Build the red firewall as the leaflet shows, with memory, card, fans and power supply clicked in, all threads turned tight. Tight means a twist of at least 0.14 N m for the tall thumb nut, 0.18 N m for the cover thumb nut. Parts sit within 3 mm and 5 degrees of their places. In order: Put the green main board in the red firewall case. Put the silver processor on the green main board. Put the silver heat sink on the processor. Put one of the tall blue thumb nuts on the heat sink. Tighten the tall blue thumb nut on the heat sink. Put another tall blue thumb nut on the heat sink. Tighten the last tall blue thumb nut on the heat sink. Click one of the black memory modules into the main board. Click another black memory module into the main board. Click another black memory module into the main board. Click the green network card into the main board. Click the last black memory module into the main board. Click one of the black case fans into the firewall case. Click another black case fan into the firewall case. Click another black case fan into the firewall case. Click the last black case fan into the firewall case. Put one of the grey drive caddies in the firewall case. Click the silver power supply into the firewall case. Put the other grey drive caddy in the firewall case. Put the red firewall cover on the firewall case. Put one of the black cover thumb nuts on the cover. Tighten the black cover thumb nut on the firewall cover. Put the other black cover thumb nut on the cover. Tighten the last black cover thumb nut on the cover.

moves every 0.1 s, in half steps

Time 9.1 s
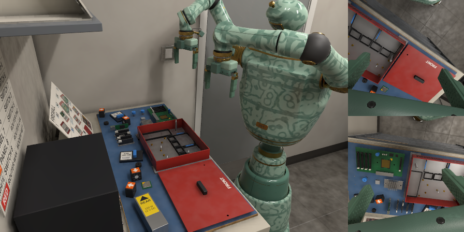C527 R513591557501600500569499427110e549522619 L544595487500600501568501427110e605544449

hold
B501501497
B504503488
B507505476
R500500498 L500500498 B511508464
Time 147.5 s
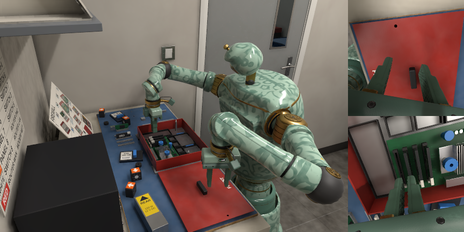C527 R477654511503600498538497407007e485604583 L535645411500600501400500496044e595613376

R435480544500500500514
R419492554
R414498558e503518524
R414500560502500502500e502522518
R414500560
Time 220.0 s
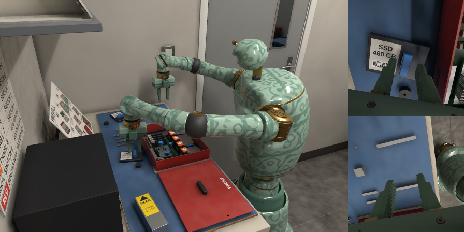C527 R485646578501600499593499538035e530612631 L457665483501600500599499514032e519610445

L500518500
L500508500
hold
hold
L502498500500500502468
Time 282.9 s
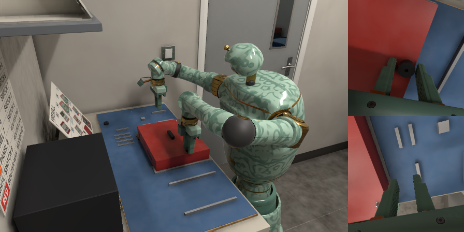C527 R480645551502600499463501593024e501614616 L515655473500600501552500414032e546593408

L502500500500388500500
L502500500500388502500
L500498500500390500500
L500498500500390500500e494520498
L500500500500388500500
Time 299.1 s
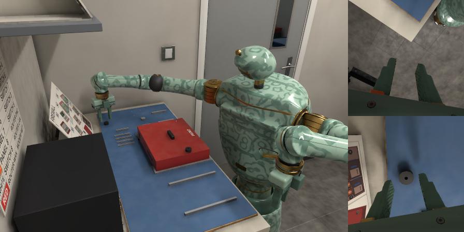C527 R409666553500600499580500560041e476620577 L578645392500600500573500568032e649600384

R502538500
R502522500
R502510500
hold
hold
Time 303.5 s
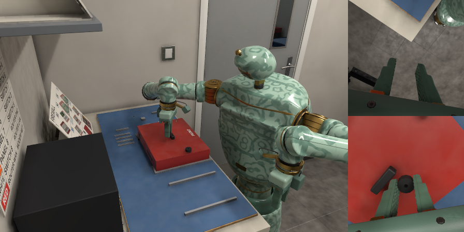C527 R494649492502600501476501403024e470622554 L578645391500600500573500568032e649600384

B494501476
B489502459
B486502445
B484502437
B484503434
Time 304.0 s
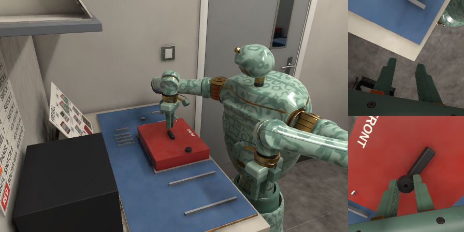C527 R497649514502600500461501408024e483622578 L563645401500600500583500555032e632600382

B484503436
B486503443
B489502457
B493501472
R500500498
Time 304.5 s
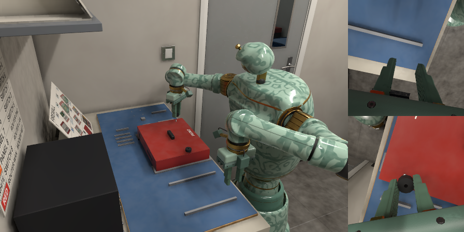C527 R504649538502600500444501417024e502622604 L548644415500600500592500539032e612600383

hold
hold
hold
hold
hold
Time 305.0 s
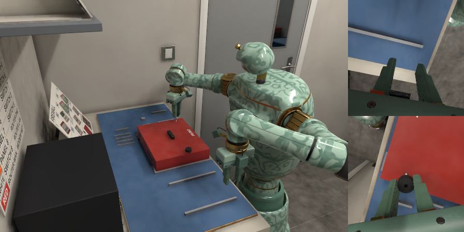C527 R504649538502600500444501417024e502622604 L547645415500600500592500539032e612600383

hold
R500506502
R498512502
R498518502
R500520502
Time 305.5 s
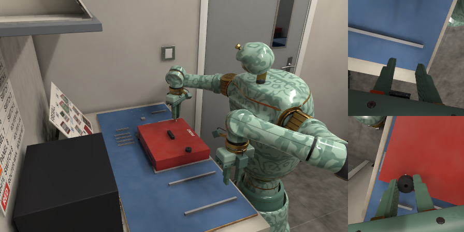C527 R503652538502600500444501417024e502625604 L547645415500600500592500539032e612600383

R500518502
R500514500
R502512500
R502510500500508500500
R502506500500548500500
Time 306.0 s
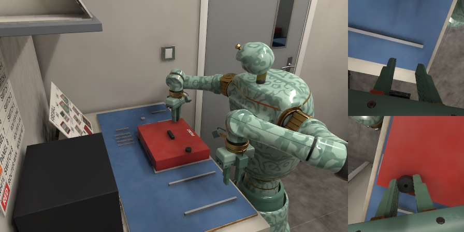C527 R503655538502600500439501421024e503628605 L547645415500600500592500539032e612600383

R502502500500590500500
R502502500500610500500
R502502500502614500500
R502502500502614500500
R502502500500614500500
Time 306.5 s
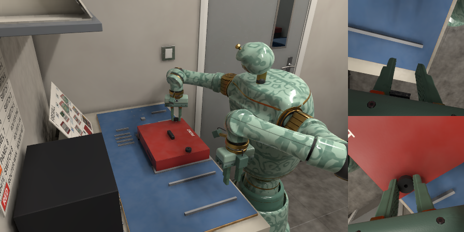C527 R503655538502600500401502511024e503620608 L547645415500600500592500539032e612600383

R502502500500614500500
R502502500500614500500
R502500500500614500500
R502500500502616500500
R502500500502616500500
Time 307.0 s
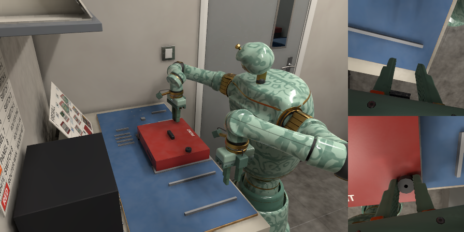C527 R503655538502600500462501592023e505611609 L547645415500600500592500539032e612600383

R502500500502614500500
R504500500502614500500
R504500500502614500500
R504500500502614500500
R502500500502612500500
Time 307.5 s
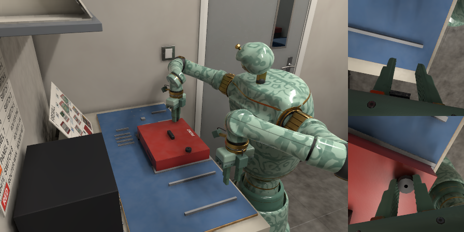C527 R503656538502600499563499578023e507604610 L547645415500600500592500539032e612600383

R502500498502612500500
R502500498502614500500
R502500498502614498500
R502500498502614498500
R502500498502614500500
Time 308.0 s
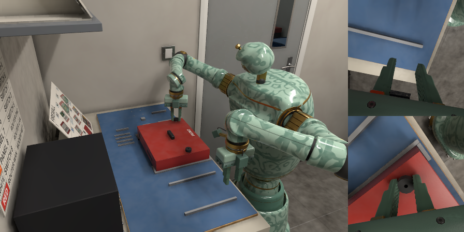C527 R503656538502600499599498483023e509597610 L547645415500600500592500539032e612600383

R502500498500614500500
R502500498500614500500
R502500498500614500500
R500500498500614500500
R500500498500614500500
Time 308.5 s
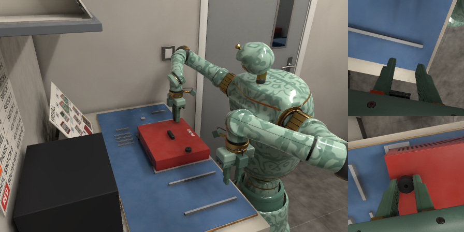C527 R503656538502600499533498406023e511590609 L547645415500600500592500539032e612600383

R500500500500614500500
R500500500500614500500e506486498
R500500500502614500500e500496498
R500500500502614500500
R500500500502614500500
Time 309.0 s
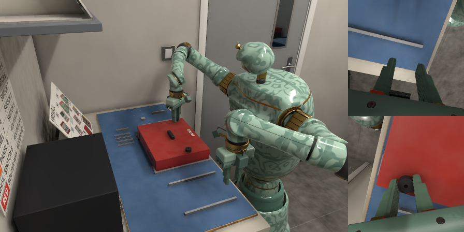C527 R503656538502600498433501425023e513585608 L547644415500600500592500539032e612600383

R500500500502606500500e516458484
R500500500502566500500
R500500500502524500500
hold
hold
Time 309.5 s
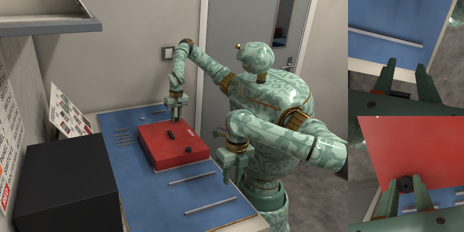C527 R503656538502600498409501458023e515579606 L547645415500600500592500539032e612600383

R500498500500452500510
R500498500500404500508
R500500500502388500500
R502500500500388500500
R502498500500386500500
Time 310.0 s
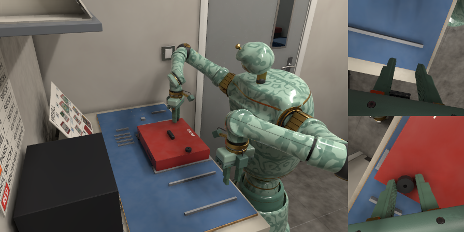C527 R503656538502600499474499403031e512586608 L547645415500600500592500539032e612600383

R502500502500386500500
R500500500500388498500
R500500500500388498500
R502498500500388500500
R502500500498386500500
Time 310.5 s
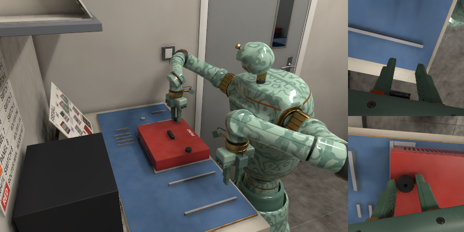C527 R503655538503600499571498430031e509595610 L547645415500600500592500539032e612600383

R502500500498386500500
R500500500500388500500
R502500500500388500500
R502498500500388500500
R502498500500386500500
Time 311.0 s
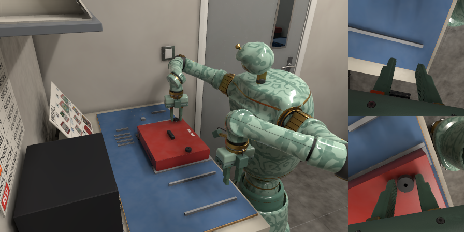C527 R503655538503600500596498528031e507602610 L547645415500600500592500539032e612600383

R502500500500386500500
R500500500498388498500
R500500502498388498500
R502500502500388500500
R502500500500388502500
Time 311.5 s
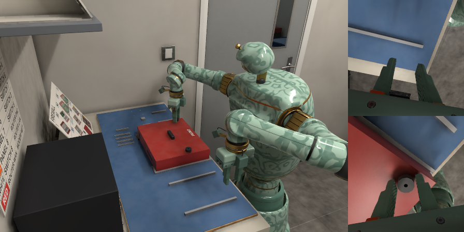C527 R503655538503600500523499597031e505610609 L547645415500600500592500539032e612600383

R500500500498388500500
R500500500498386498500
R502500502500386500500
R502500500500386500500
R502498500500388500500
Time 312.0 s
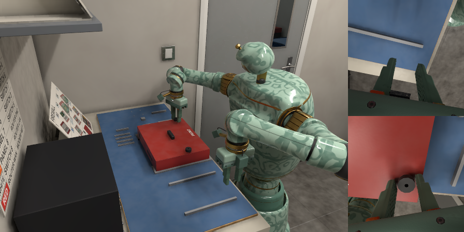C527 R503655538502600500426502567031e504617608 L547645415500600500592500539032e612600383

R500498500498388500500
R500500502498388500500e498520496
R500500502500386500500e498510498
R500498500500386500500e500502500
R500498500500388500500
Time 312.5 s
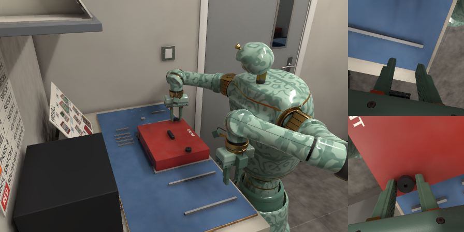C527 R503655538502600500405502469031e503621607 L547644415500600500592500539032e612600383

R502500500500388500500
R500502500500394498500
R500500500500434498500
hold
hold
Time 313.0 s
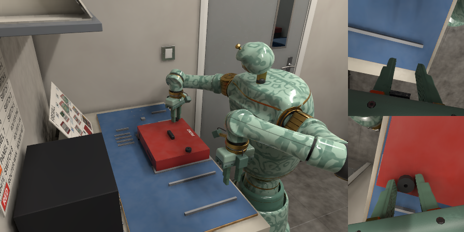C527 R503655538502600500440501420031e503626605 L547645415500600500592500539032e612600383

R500500500500500500500
R500500500
hold
R502498500500508500469
R502498500500548502500
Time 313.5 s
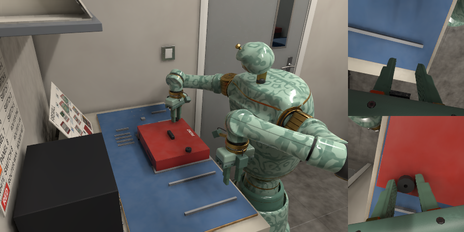C527 R503655538503600500435502424025e503626605 L547645415500600500592500539032e612600383

R500500500500590502500
R500500500500610500500
R500500502500614500500
R500500502502614500500
R502500502502614500500
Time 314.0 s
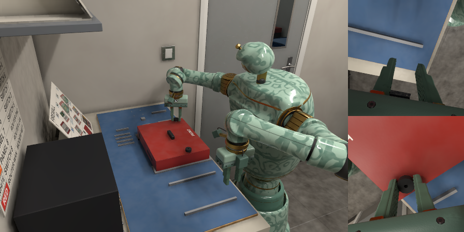C527 R503656538502600499401502516025e504618608 L547645415500600500592500539032e612600383

R502500502502614502500
R502500500502612500500
R502500500502612500500
R502500500502612500500
R502500500502612500500
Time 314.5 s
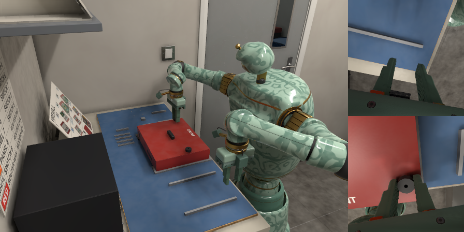C527 R503656538502600499465502594025e505610610 L547645415500600500592500539032e612600383

R502500500502612500500
R502500500504614500500
R502500500504614498500
R502500500502612498500
R502500498502612498500
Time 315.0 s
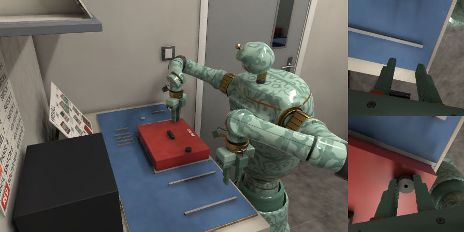C527 R503656538502600499565500576025e507603610 L547645415500600500592500539032e612600383

R502500498502614498500
R502500498502614498500
R502500498502612498500
R502500498502612498500
R502500498502614498500
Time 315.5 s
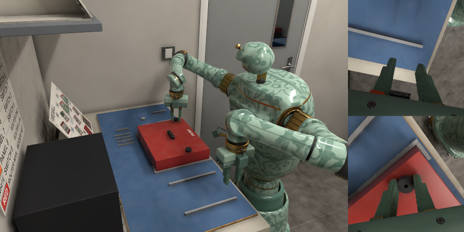C527 R503656538502600499598498481025e509596610 L547645415500600500592500539032e612600383

R502500498502614498500
R502500498500614498500
R500500498500612500500
R500500498500612500500
R500500498500614500500
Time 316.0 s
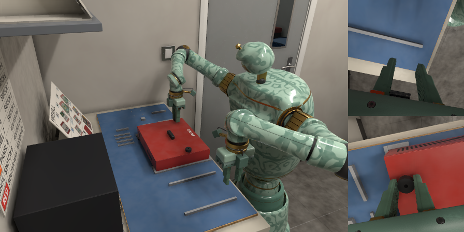C527 R503656538502600499531498405025e511589609 L547645415500600500592500539032e612600383

R500500498500614500500e508480494
R500500498500612500500e502496498
R500500500502612500500
R500500500502614500500
R500500500502614500500e510470488
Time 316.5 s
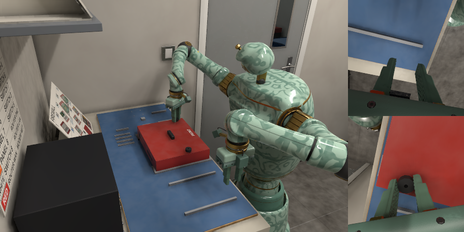C527 R503656538502600498432500427025e514584608 L548644415500600500592500539032e612600383

R500500500502606500500e514460482
R500500500502566500500
R500500500502524500500
hold
hold
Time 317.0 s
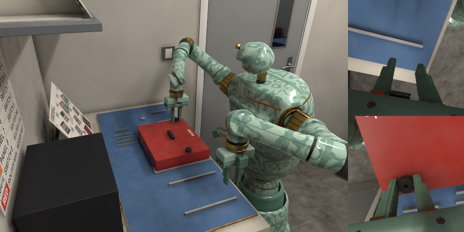C527 R503656538502600498408501460025e516578606 L547645415500600500592500539032e612600383

R500498500502450498510e486528508
R500498500500404498507
R500500502500388500500
R502500500500386500500
R502500500500386500500
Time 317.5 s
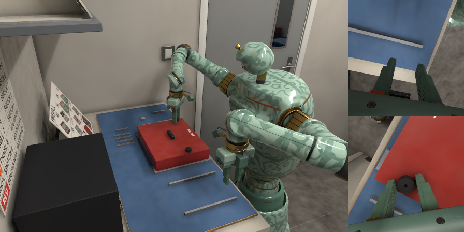C527 R503656537503600499473500404032e512587608 L547644415500600500592500539032e612600383

R500500500500386500500
R500500500500386500500
R502498500498388498500
R502498500498386498500
R502500500500386500500
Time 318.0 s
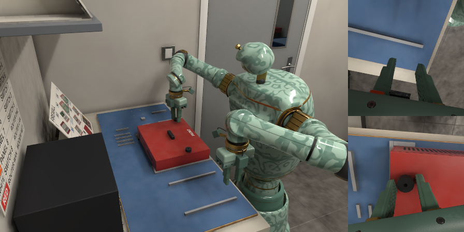C527 R503656538503600499571497430032e509595610 L547645415500600500592500539032e612600383

R502500500500386500500
R502500500500386500500e494518502
R500500500498386500500
R502498500498386500500
R502500502500386500500
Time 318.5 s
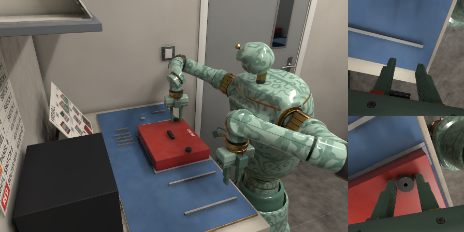C527 R503655538503600499596498528032e507602610 L547645415500600500592500539032e612600383

R502500502500388500500
R500500500500388500500
R500500500500386500500
R500500500500386500500
R502498502498386500500
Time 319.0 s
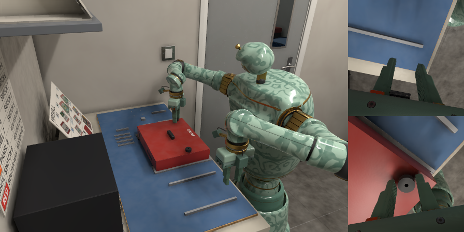C527 R503656538503600500522499598032e505609609 L547645415500600500592500539032e612600383

R502498502498388500500
R500500502500386500500
R500500500500386500500
R500500500498386500500
R502500500498388500500
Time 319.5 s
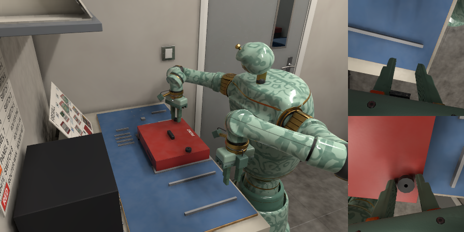C527 R503656538502600500425502566032e504617608 L547645415500600500592500539032e612600383

R502500500500388500500
R500500500500386500500
R500500500500386500500e498512496
R500500500500386500500
R500498500500386500500
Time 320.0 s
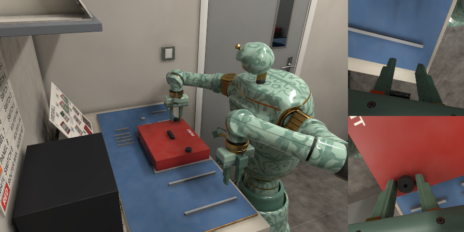C527 R503656538502600500406502467032e503622607 L547645415500600500592500539032e612600383

R500500500500388498500
R500500500500394498500
R502500500500434500500
R502498500500476500500
hold
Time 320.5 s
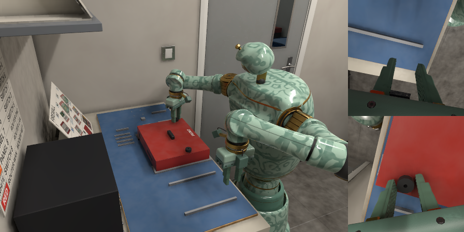C527 R503655538502600500443501418032e503628605 L547645415500600500592500539032e612600383

hold
R502502502500548500468
R502502502500596502500
R500500500500612502500
R500500500500614500500
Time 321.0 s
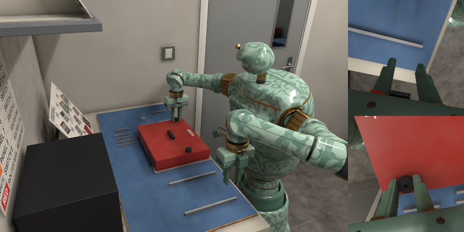C527 R503656538502600500405502470023e503623607 L547645415500600500592500539032e612600383

R500500500500614500500
R502500500502614500500
R502500502502614500500
R502500500502614500500
R502500500502612500500
